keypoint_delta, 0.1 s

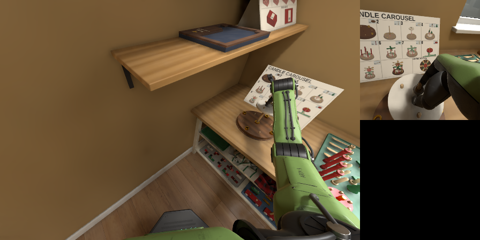R 522 447 537, -3 92 39, 100 0 8, 10, tips 15 29 125, 15 62 126, 6 45 62, -10 43 55. Base. Camera 642, 0 73 68, 100 0 0

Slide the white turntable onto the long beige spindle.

R501544500508500501489501499t501510498i501491497m500499501r500500500 B500500500
